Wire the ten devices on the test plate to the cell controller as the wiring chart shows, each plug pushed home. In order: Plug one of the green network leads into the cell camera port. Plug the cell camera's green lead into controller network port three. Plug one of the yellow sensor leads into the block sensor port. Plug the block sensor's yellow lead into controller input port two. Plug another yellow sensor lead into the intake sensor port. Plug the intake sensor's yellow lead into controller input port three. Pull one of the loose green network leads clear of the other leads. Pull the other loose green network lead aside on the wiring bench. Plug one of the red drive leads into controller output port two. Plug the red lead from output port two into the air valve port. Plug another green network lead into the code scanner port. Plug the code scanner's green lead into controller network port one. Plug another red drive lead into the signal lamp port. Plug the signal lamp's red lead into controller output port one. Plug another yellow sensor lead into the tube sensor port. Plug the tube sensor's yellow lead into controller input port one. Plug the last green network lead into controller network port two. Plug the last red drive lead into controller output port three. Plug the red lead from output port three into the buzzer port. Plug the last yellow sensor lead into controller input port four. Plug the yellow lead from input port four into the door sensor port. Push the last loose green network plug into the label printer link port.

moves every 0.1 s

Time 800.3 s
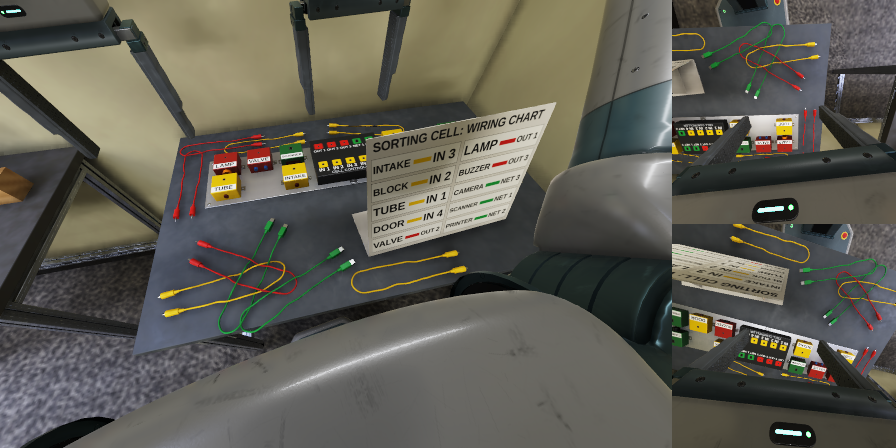C559 R503560345500600500406500467128e587506342 L422560318500600500406500467128e358507264 E481558

R500499499 L500499499
R500498499 L500498499
R500494499e499495501 L500493499e500496502
R501487499e499489501 L501487499e500489502
R501480498e499482501 L501480499e500481502
R501474498e499477501 L501475498e501476501
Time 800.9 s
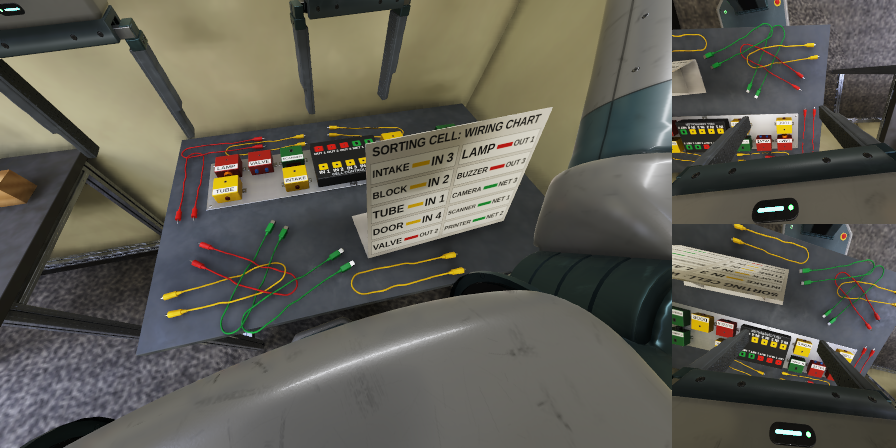C559 R503560345500600500406500467128e587506342 L422560318500600500406500467128e358507264 E481558

R500469499e498473500 L500469498e501473501
R500466499e498472500 L500466499e501472501
R500469499e498473501 L500468499e501473502
R500471499e498474501 L500471499e501474502
R500473499e499475501 L501473499e500475502
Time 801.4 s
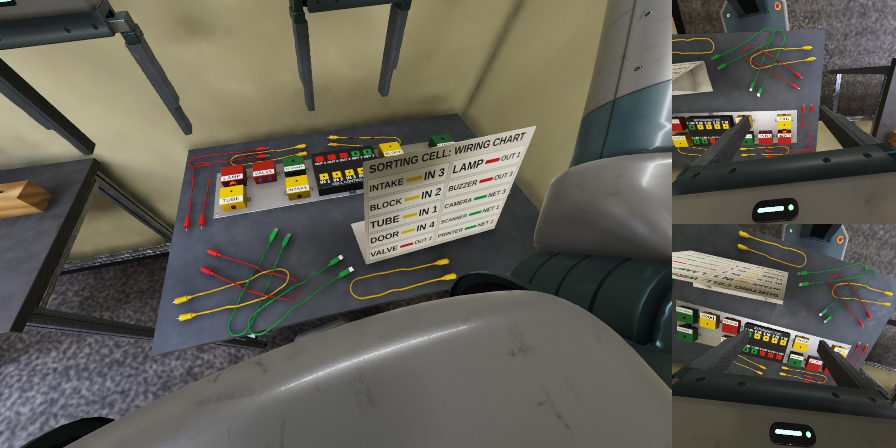C559 R503559345500600500405500467128e587505342 L422559318500600500406500467128e358506264 E481558

R501472499e499475501 L501473499e501475502
R501473498e499475501 L501474499e500475502
R501473498e499475501 L500473498e500475501
R500473498e498475501 L500473498e500475501
R500475499e498476501 L500474499e500476501
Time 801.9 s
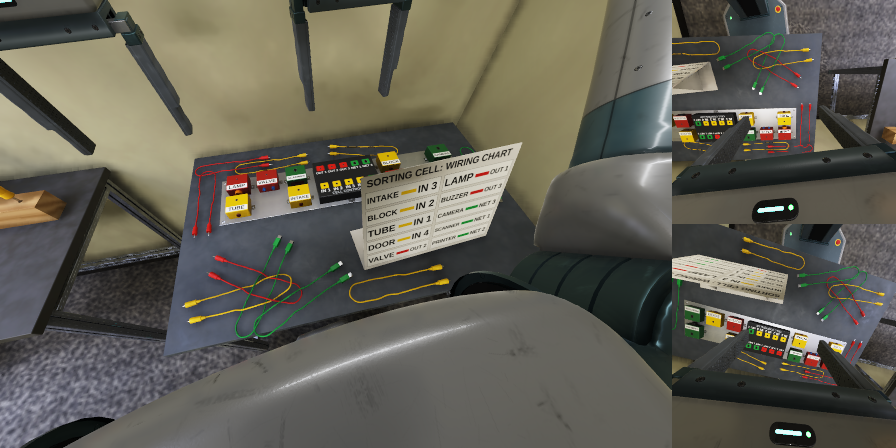C559 R503558345500600500406500467128e587505342 L422559317500600500406500467128e358506264 E481558

R500475499e498476501 L500474499e500476502
R500474499e499476501 L501474499e501475502
R500474499e499476501 L501474499e500476502
R501474499e499476501 L501474499e500476502
R501473499e499476501 L500473499e500476502
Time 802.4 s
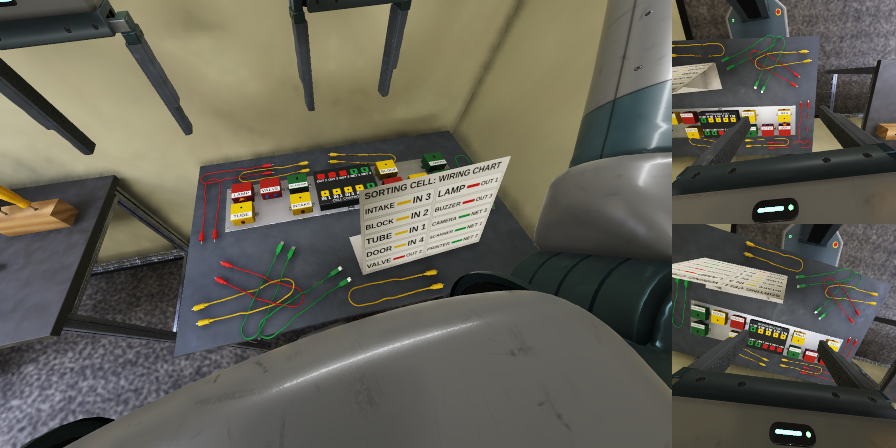C559 R503558345500600500406500467128e587505342 L422559318500600500406500467128e358506264 E481558

R501474499e499476501 L500474498e500476502
R500476499e499477502 L500477498e500477502
R500481498e499479502 L501481498e499479502
R500488498e499486502 L500488499e499486502
hold
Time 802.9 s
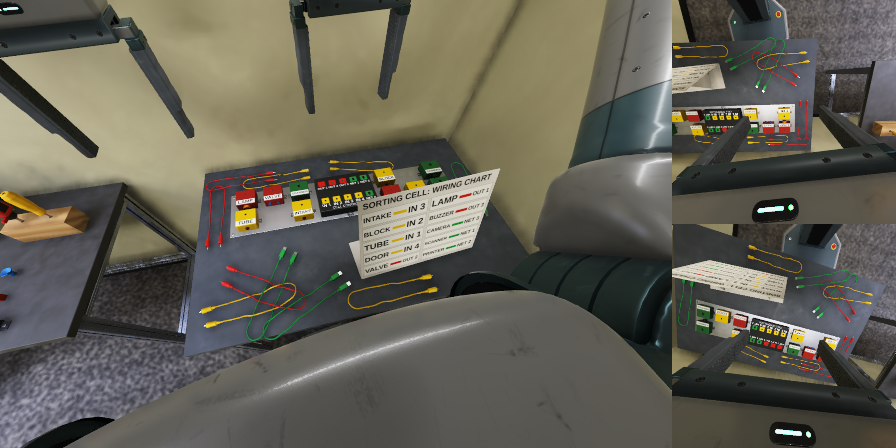C559 R503560345500600500406500467128e587506342 L422560317500600500406500467128e358507264 E481558

hold
hold
L501498499
B506494504
B517484511
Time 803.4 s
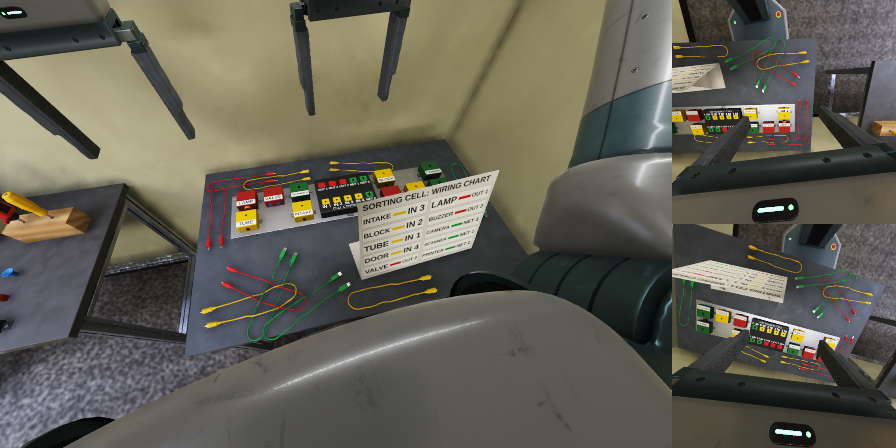C559 R503560345500600500405500467128e587506343 L422561318500600500406500467128e358507265 E481558

B527476517
R504502507 B530473518
B525477515
B514487508
hold
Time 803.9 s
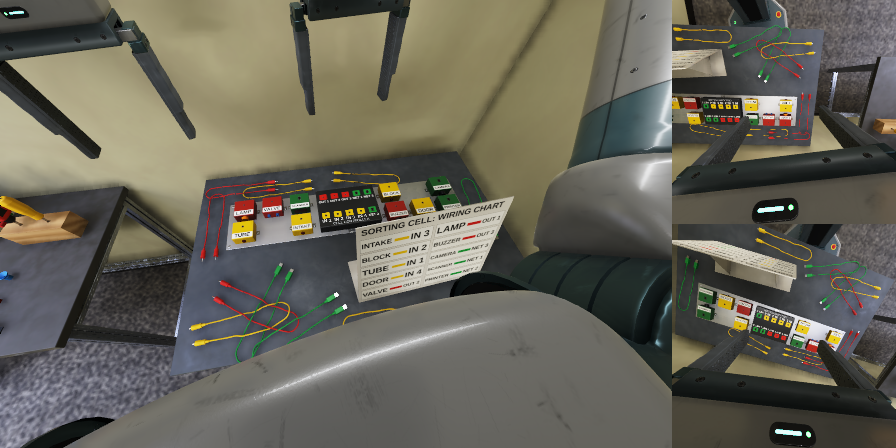C559 R503561344500600498405499467128e586505338 L422561317500600499406499467128e356506260 E481558

hold
hold
hold
hold
hold
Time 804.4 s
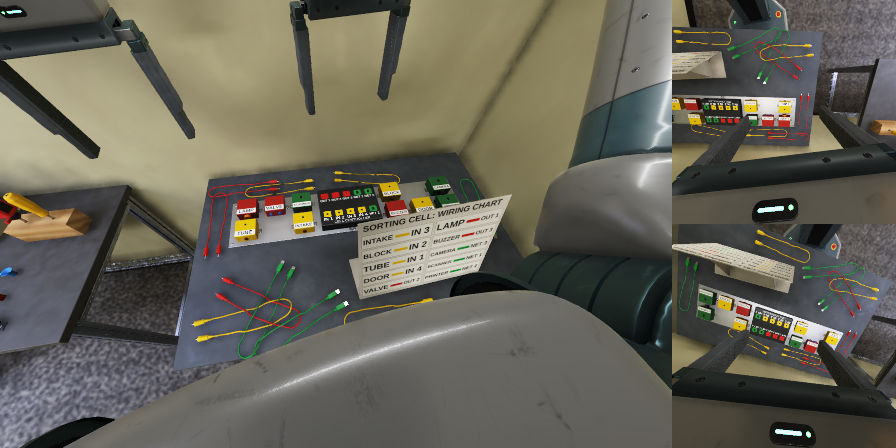C559 R503560345500600500406500467128e587506343 L422561318500600500406500467128e358507266 E481558

hold
hold
hold
hold
hold
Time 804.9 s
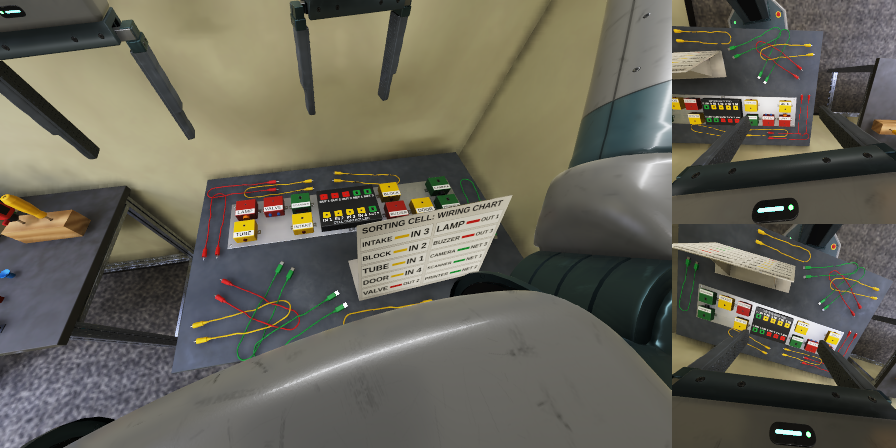C559 R503560345500600500406500467128e587506343 L423560317500600500406500467128e358507265 E481558

hold
R506506501500507500500 L506507503500493500500
R510512500500515500460 L511514503500485500460
R514516500500520500460 L515519504500480500460
R515518501500522500460 L516520505500478500460
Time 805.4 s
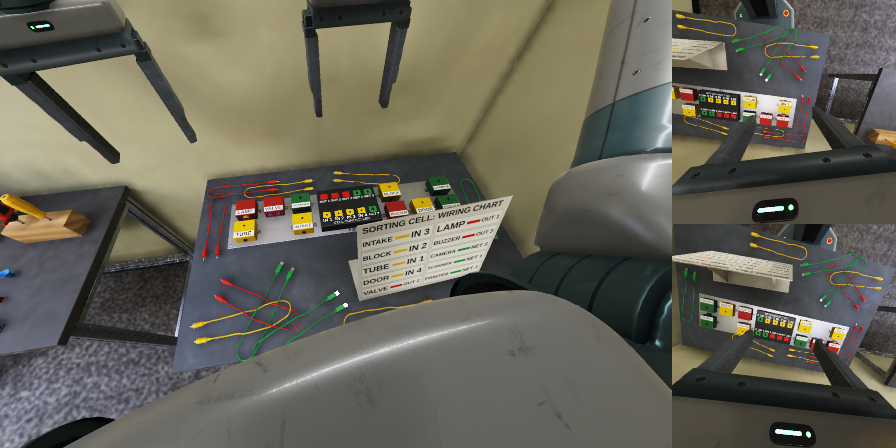C559 R505564345500600500402500480098e590507342 L425564319500600500411500455089e359507266 E481558

R515517502500521500460 L515520505500479500460
R513517501500520500460e513506497 L514519506500480500460e509500512
R512516501500520500460e512505497 L513518505500481500478
R512516500500520500476e511505497 L513517505500481500500
R512515500500519500500 L513517504500481500500
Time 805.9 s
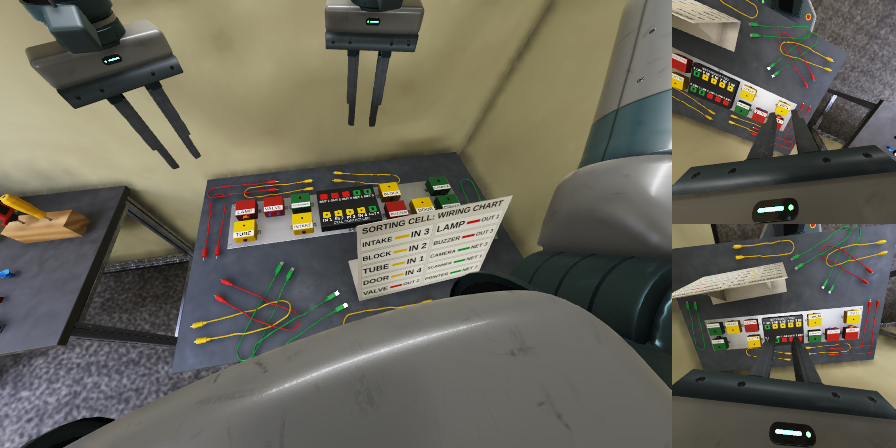C559 R511571346500600499401500511028e596509340 L431573321500600499428499430028e363507271 E481558

R513515501500519500500 L513518505500481499500
R513516501500519500500 L513518505500481499500
R512516501500519500500 L513518505501481499500
R511516501500519500500 L513518504500481500500
R512515501500519500500 L513518504500481499500
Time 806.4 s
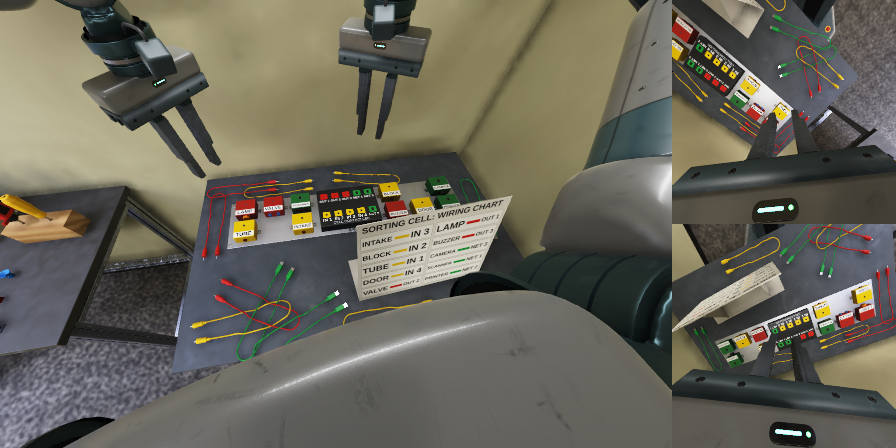C559 R516578347500600499408500538028e601513339 L436581324501600499451500413028e366508277 E481558

R513516501500519500500 L512517505500481499500
R512516501500519500500e511507497 L513517505500481499500
R512516500500520501500e511507496 L512518505500481499500
R512515501500519501500e511507496 L513518505500481499500
R512515501500519501500e512509496 L513518505501481499500
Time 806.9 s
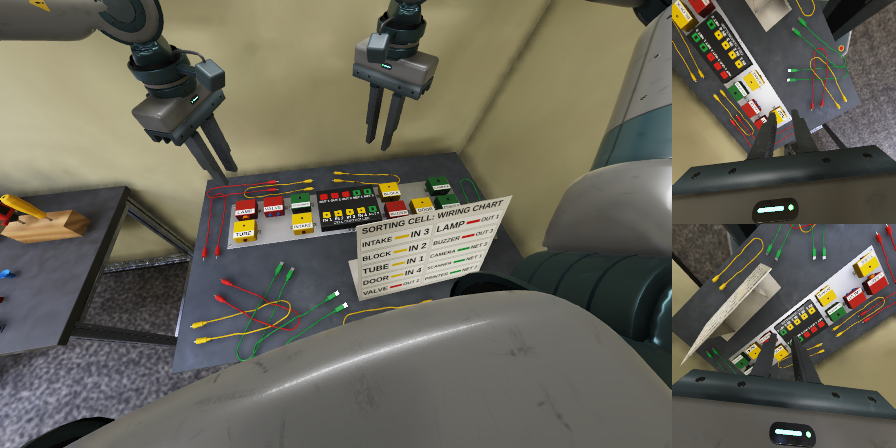C559 R521586348499600499423500563028e606516337 L442589327502600499478499403028e370510282 E481558

R512516501499519501500e511509496 L513518505501481499500
R512516501499519500500e510510497 L512518504500481499500
R512516500499519500500e510510497 L512518504500481499500e510504511
R511515500500519501500 L512518505500481498500e510504511
R511515500500519501500 L513518505501481498500
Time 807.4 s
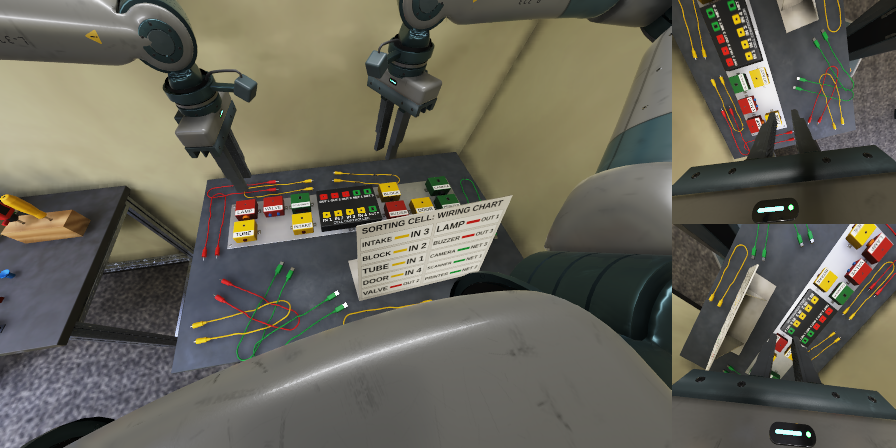C559 R527593349498600498443500582028e612520335 L447597329503600500506499400028e374511286 E481558

R512515501500520501500 L513518505501481498500
R512516501500520501500 L513518504501481498500
R511516501500519501500 L512518505501481498500
R511516501500519501500 L512518505501481498500
R511515501500519501500 L512517505501481498500
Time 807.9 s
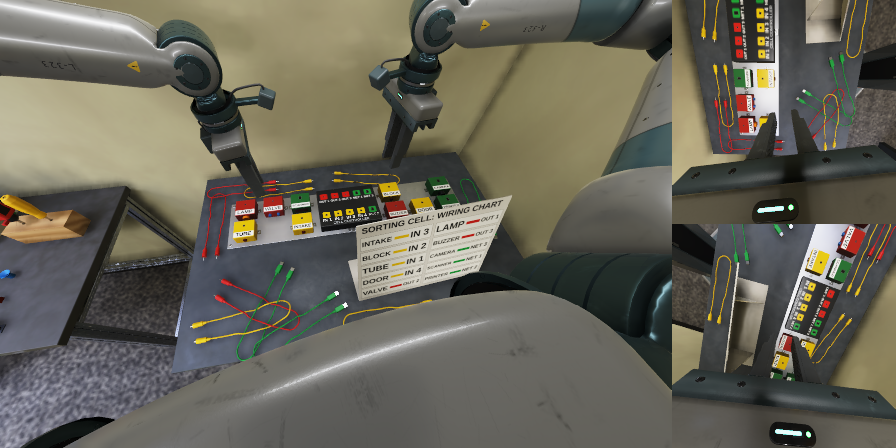C559 R532600350496600499469500595028e617525333 L453605332506600502534500406028e378514291 E481558

R511515500500519501500 L512518504501481498500
R512515500500519502500 L512518504501481498500
R512516500500519502500e512509492 L512518504502481498500
R512516501500519502500 L513518505502481498500
R511515501500519502500 L513518505502481498500e514505511
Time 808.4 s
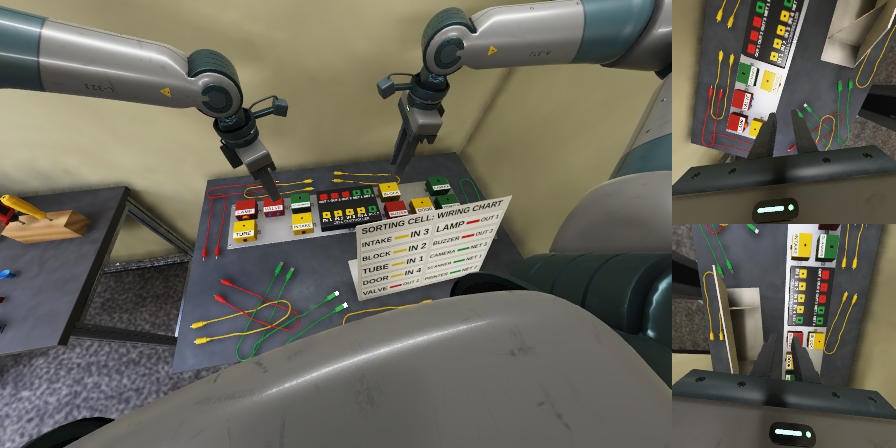C559 R537608351493600500498500600028e623530329 L458613335507600505559500419028e382517295 E481558

R511515501500519501500 L512518505502481498500
R511515501501519502500 L512517505502481498500
R511515501501519502500 L512517504503481498500
R512515500501519502500 L512518504503481498500
R512516500501519502500 L512518505503481498500
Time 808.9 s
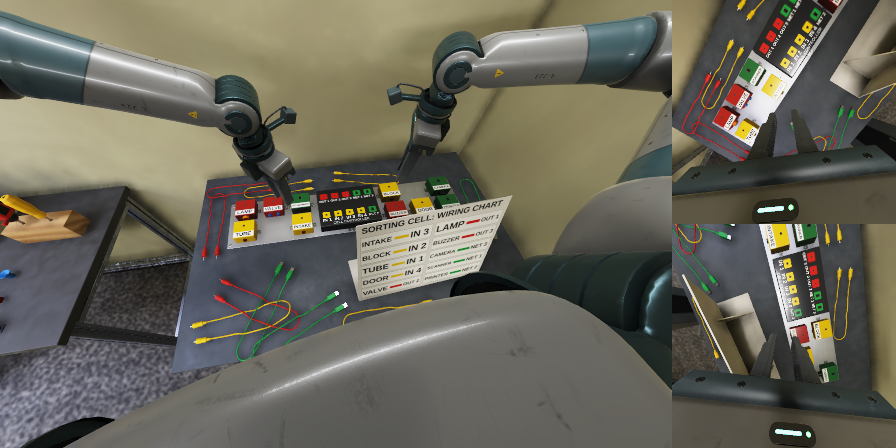C559 R542614352491600503526500597028e628535325 L464621337508599510580500439028e387519300 E481558

R512516501501519502500 L512518505502481498500
R511516501501519502500 L511516504503483498500
R511515501501519502500 L510514504503485499500
R511515500501519502500e509507491 L509512503503486499500
R511515500502519502500 L508512503502486499500
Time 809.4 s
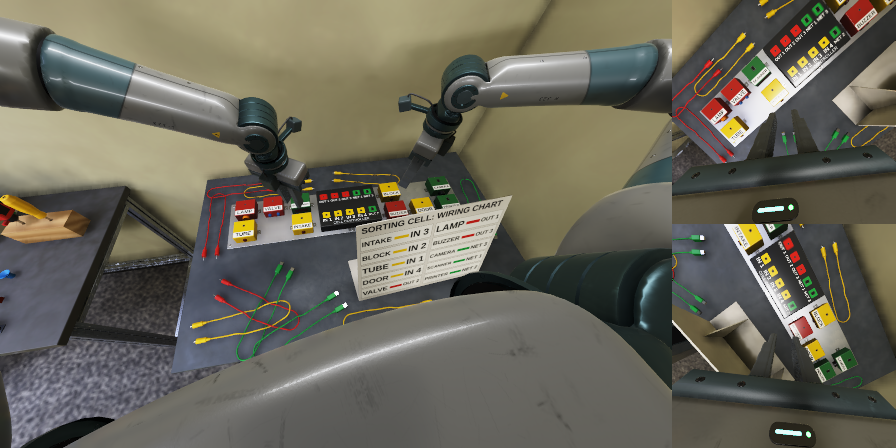C559 R547622353489599507552500585028e633539320 L469628340507599516592500461028e393523304 E481558

R511515501502519502500 L508512503502487499500
R511515501502519502500 L507511502503488499500e513507508
R512516501502520502500 L505508501502491499500e511505506
R512516501502520502500
R512516501503519502500
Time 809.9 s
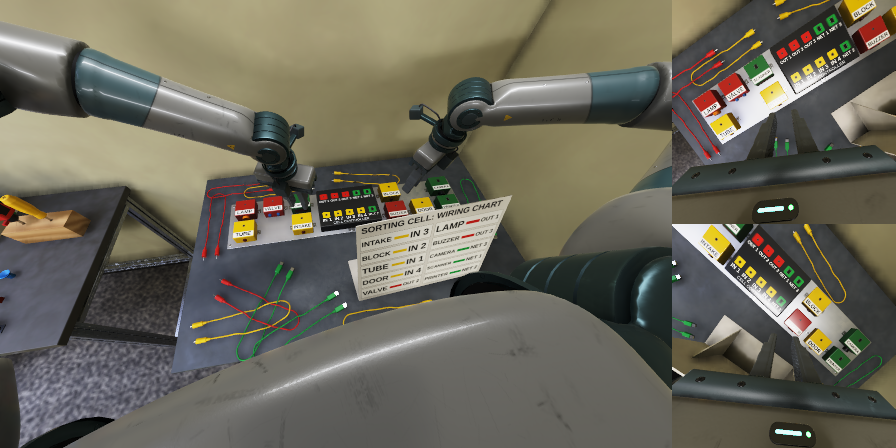C559 R552629354489599513574500567028e637543316 L471633341505598519597500476028e397525306 E481558

R511514501503518502500 L499499499
R507509500502513501500
hold
hold
hold
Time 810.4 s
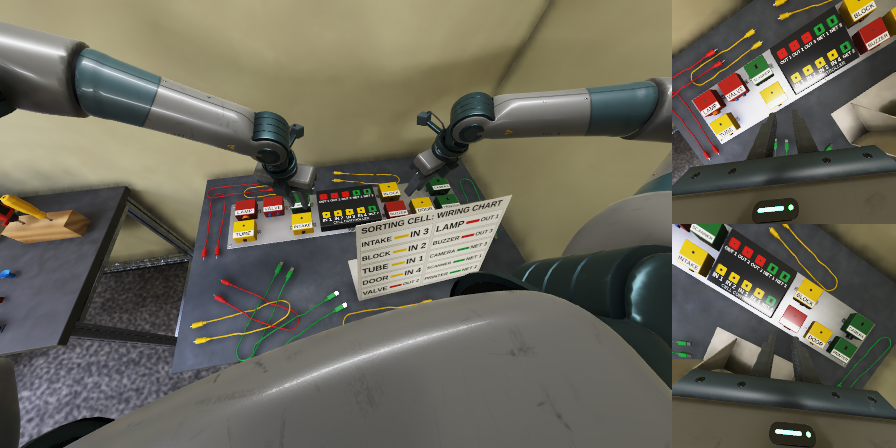C559 R555633355490598517585500553028e639546314 L471633341505598519597499476028e397525306 E481558

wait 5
R499498498 L499498497
hold
hold
hold
R499499498
hold
hold
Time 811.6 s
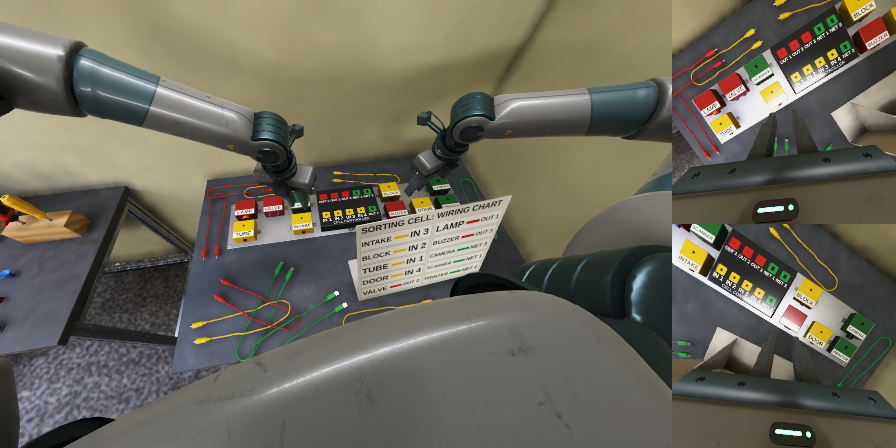C559 R555633355490598517585500553028e639546314 L471633341505598519597499476028e396525306 E481558

R514502497498503499500
R529506497495506497500
R545510496490510495500
R552513496487513493500
R555514495485515493500
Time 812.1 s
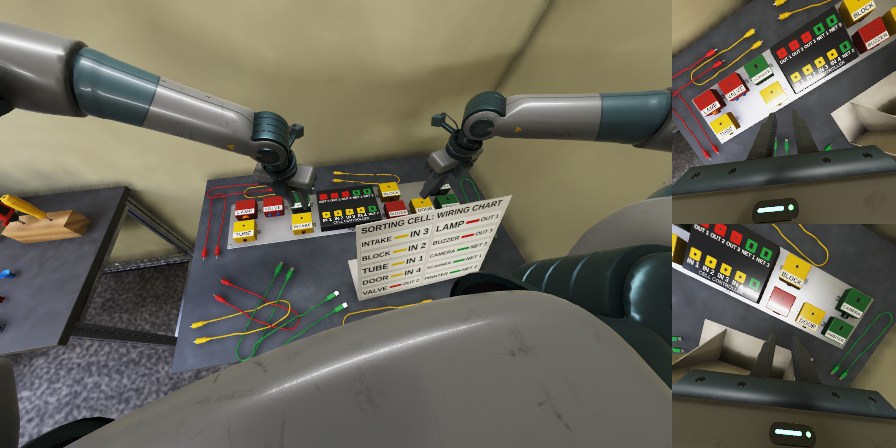C559 R570637354497600506591501542028e643548308 L471633341505598519597500476028e396525306 E481558

R556514495485516493500
R557513495484516493500e504502492
R557513495484516494500e503501495
R557513495483515495500
R557514495484515496500
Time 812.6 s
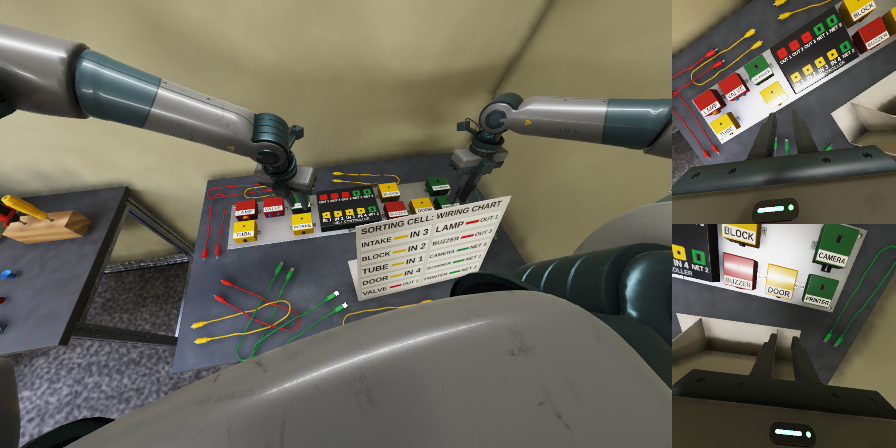C559 R595644352503598481598501520028e646550304 L471633341505598519597499476028e396526306 E481558

R558516495485514497500
R559519495488511497500
R560524495492507498500
R559529495
R555536495
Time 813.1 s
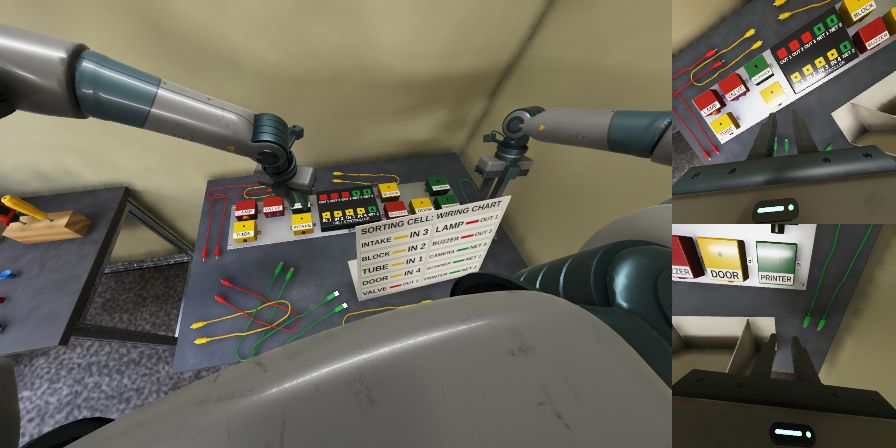C559 R620654351502594467600501507028e647552302 L471633341505598519597499476028e396526306 E481558

R548542495
R536544496
R524541498
R513527499
R505513499
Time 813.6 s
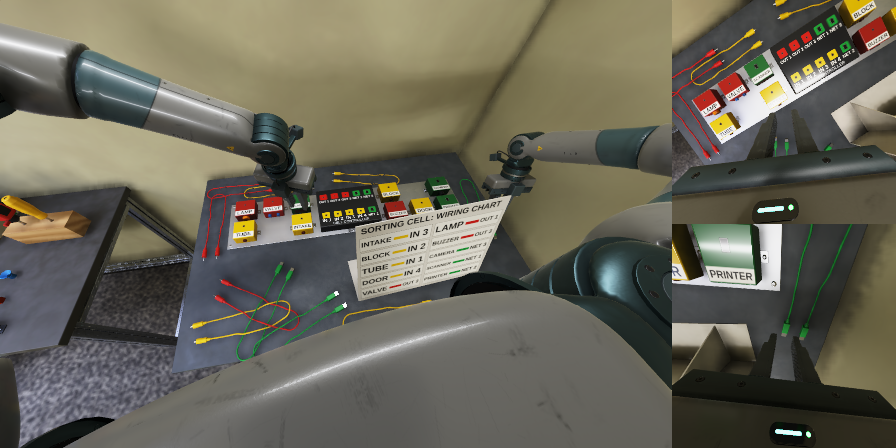C559 R633671350502594467600500507028e645556304 L471633341505598519597499476028e396526306 E481558

hold
hold
hold
hold
hold
R499503498496501500500
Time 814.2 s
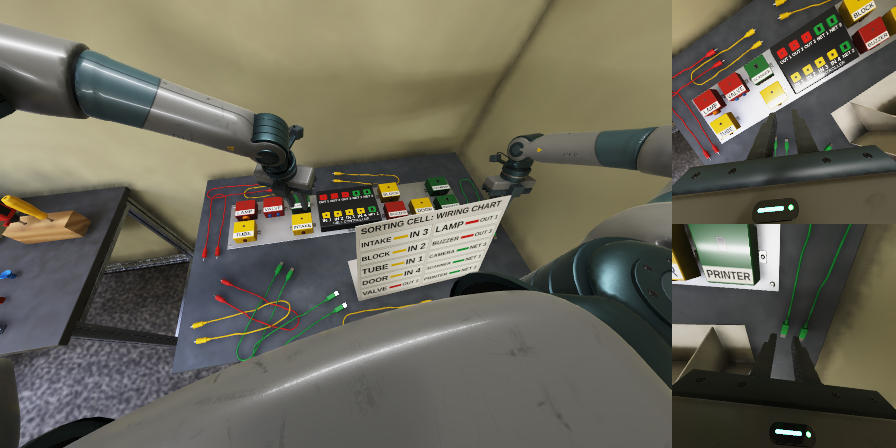C559 R633671350502595468600500507028e645556305 L471633341505598519597499476028e396526306 E481558

R500507496492502499500
R501511495487503499500e478517532
R500513495484503499500e472524537
R500514495482503499500e466531541
R499514495481503499500
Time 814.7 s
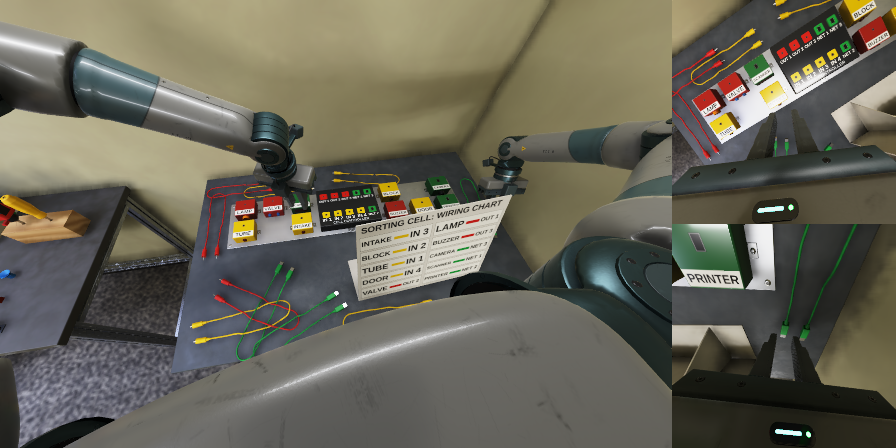C559 R634675349502587451600500503028e636562316 L471633341505598519597500476028e396525306 E481558

R499514495482503499500
R499514496484503499500
R498515497489502500500
R498516498
R499511498
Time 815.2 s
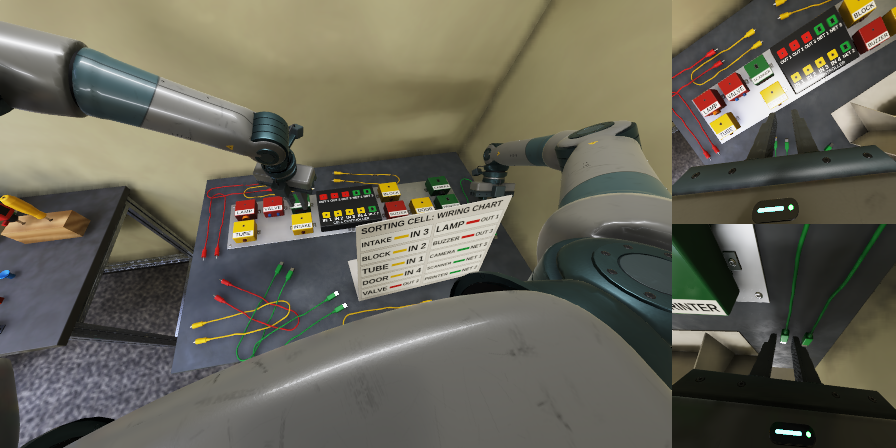C559 R633683347499575433600500499028e622576328 L471633341505598519597500476028e396525306 E481558

R500505498
hold
hold
R499498499500500499472
hold
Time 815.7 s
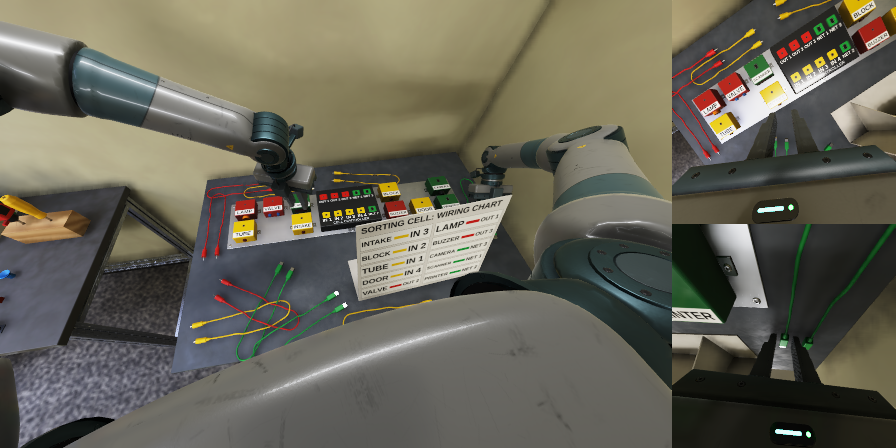C559 R633684347500574433600500500026e620578329 L471633341505598519597500476028e396525306 E481558

hold
hold
hold
hold
R499483500
R498465502
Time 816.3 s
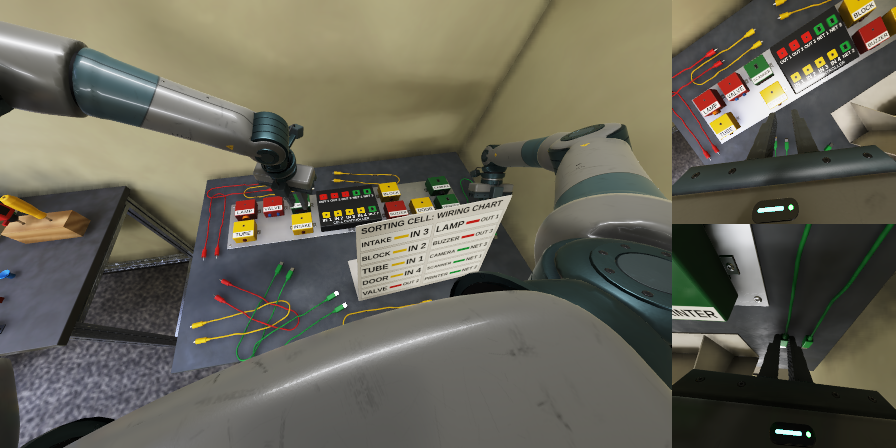C559 R633682348500574433600499500013e621577328 L471633341505598519597499476028e396525306 E481558

R496447505
R494437507
R490434514
R487437521
R483447528503503500500e496478508
